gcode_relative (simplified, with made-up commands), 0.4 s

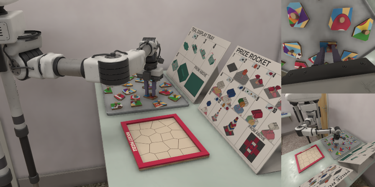R 722 107 29, 1 0 -100, 81 -59 1, 23. Base. Camera 472 -994 526, 17 90 -41, 98 -19 -2

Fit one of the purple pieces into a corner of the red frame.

G91 G1 X0.0 Y0.0 Z-0.3 A0.0 B0.0 C0.0 S0.5
